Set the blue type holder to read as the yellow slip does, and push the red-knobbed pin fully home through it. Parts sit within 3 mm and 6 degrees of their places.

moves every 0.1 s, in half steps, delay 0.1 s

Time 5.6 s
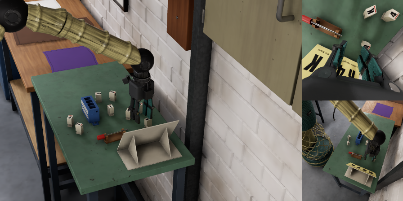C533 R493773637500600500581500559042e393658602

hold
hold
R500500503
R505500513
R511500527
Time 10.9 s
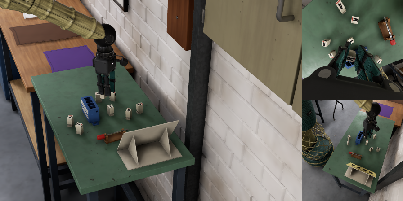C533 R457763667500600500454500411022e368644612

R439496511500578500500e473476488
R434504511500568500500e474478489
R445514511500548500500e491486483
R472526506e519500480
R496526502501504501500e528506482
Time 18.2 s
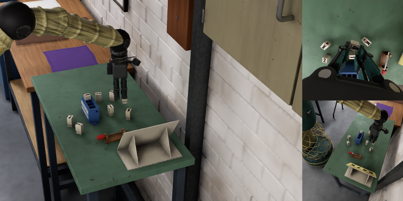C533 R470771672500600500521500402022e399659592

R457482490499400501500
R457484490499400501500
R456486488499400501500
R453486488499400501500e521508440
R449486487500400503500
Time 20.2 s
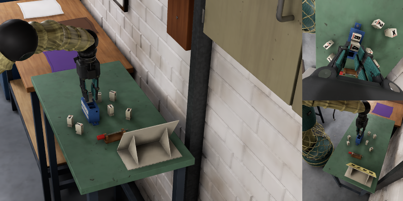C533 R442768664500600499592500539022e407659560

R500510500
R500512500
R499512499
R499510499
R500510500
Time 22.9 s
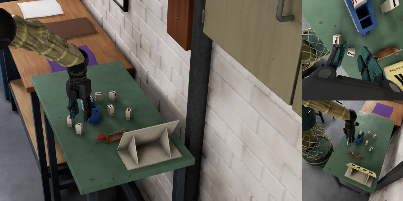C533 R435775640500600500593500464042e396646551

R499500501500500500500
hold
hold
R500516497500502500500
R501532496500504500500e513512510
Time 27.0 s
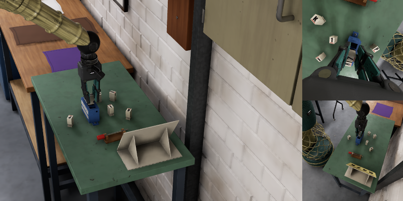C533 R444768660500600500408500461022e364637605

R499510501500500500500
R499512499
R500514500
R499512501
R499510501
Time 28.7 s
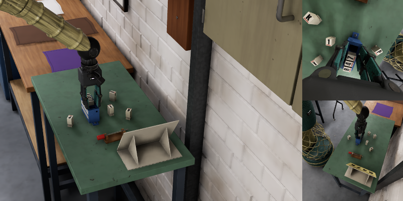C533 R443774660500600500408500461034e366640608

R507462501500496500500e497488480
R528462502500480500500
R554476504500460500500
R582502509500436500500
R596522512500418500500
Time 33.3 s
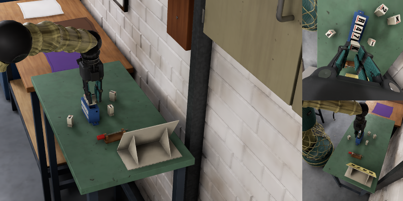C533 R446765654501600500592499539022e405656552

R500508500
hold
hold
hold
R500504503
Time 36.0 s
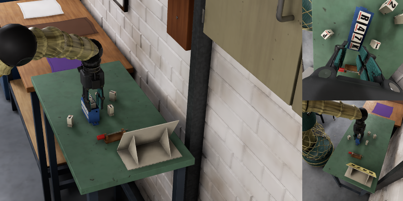C533 R446772653500600500593500538037e407659553

R513512435500576500500e475472477
R511514436500590500500e467464491
R510510440500596500500e463460501
R509508442500596500500e463460507
R511512436500596500500e465464511
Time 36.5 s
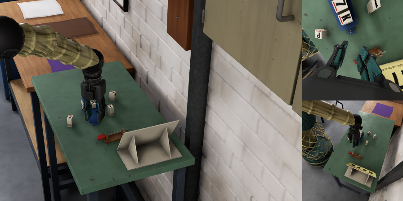C533 R449775637500600501594500466037e400651548

R513514435499590501500e466468512
R510510446499568501500e475478509
R506506462499542499500e484486502
R502502480499520499500
R501500496
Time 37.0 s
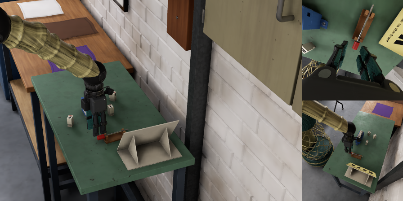C533 R452778622500600500549500413037e392643550

hold
hold
R499516499500502500500
R499534499500504500500
R499540501
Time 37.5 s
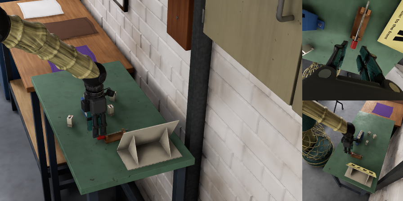C533 R452779621500600500546500411037e393643550

R499534501
R497518500
hold
hold
R500500500500500500463
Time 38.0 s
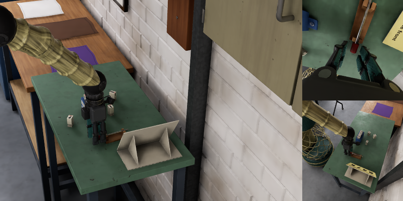C533 R452786621500600500545500411037e395646554

hold
hold
hold
hold
hold
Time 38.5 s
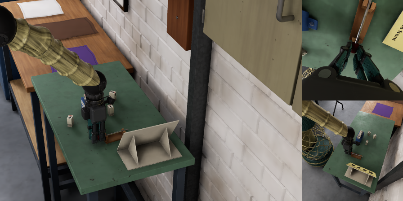C533 R452786621500600500545500411016e395646553

R500482500
R501464501500494500500
R506446503500466500500
R511436505500436500500e507508438
R519438507500420500500e517520430
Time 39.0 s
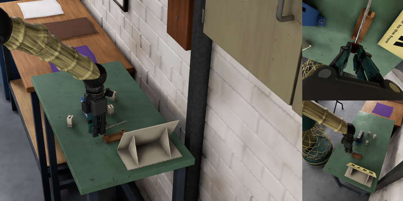C533 R453777621500600500561500421016e394644549

R520448505499414501500e524530437
R521456509499412501500e527536448
R526464511500414500500e529536458
R526492511500422500500e535542472
R521524509500428500500e539548482
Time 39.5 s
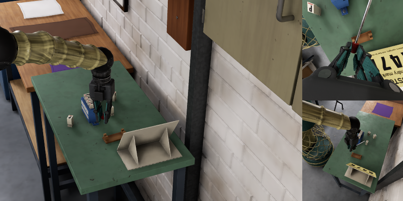C533 R459764623500600500599500490016e400652533

R514554505500430500500
R507564504500438500500
R503554503501464499500
R500536503501488499500
R497516500
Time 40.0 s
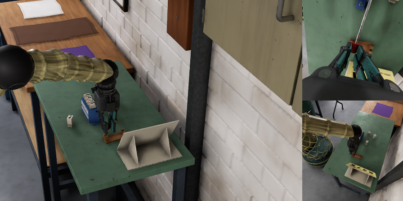C533 R462778624500600500592500539016e409664531

R497504500
hold
hold
hold
R499500504
R497500509
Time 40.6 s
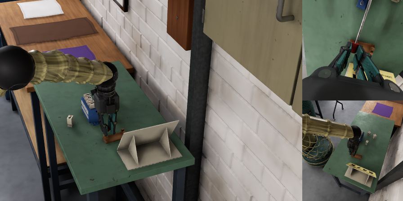C533 R462780624500600500592500539016e410665531

R496500510
R496498510
R496498507
R496500507
R496500507
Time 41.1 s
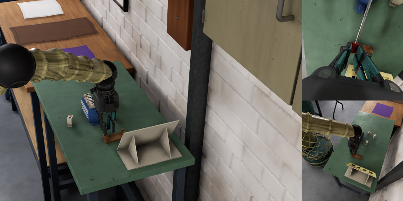C533 R461779626500600500592500539016e410665533

R497500509
hold
hold
hold
R495500509e503504503
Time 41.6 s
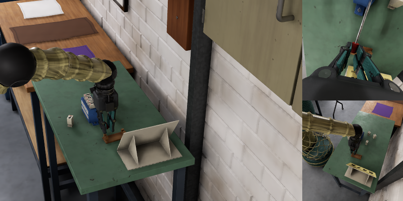C533 R461780628500600500592500539016e410665534

R489498520
R485500533
R483500539
R481498543
R481498543
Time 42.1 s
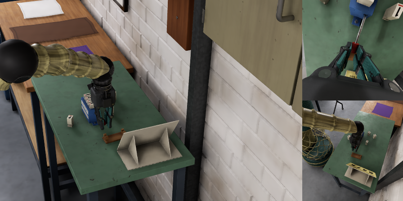C533 R458780635500600500592500539016e411664539

R481500543
R481500540e504502528
R484500537
R487500534
R488500527
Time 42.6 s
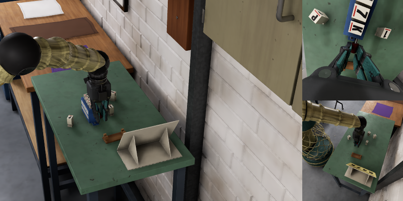C533 R453780646500600500592500539016e411664548

R490498516
hold
R496500504
hold
hold
R499500501500500500500
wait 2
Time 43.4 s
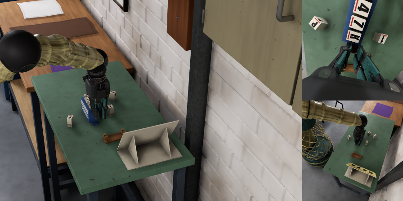C533 R452780649500600500592500539016e411663552

hold
R499500501
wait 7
R500500500500500500516
hold
hold
hold
R500496500500500500528
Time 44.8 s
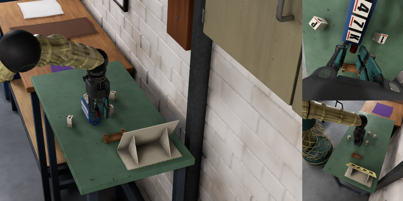C533 R452780649500600500592500539032e411663551

R499478499
R500456497
R503434489
R508422480e482478461
R508428477e485484461
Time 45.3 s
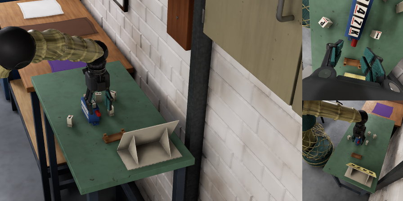C533 R452768647501600500592500539060e408659549

R509442481e485484472
R505468491e490490488
Re497496497
hold
R500500500
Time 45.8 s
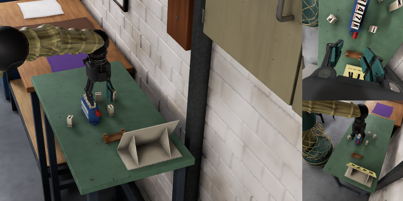C533 R454758644500600500592500539060e405656542

hold
hold
hold
hold
hold
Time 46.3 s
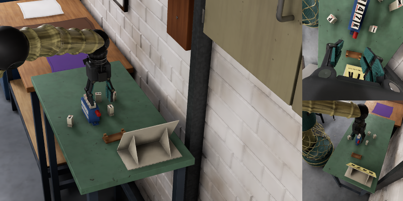C533 R454758643500600500592500539060e405656542

hold
hold
hold
hold
hold
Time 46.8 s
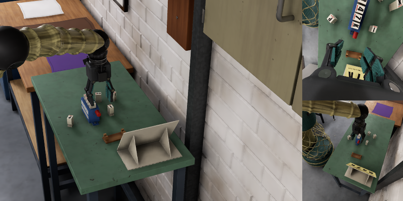C533 R454758643500600500592500539060e405656542

done
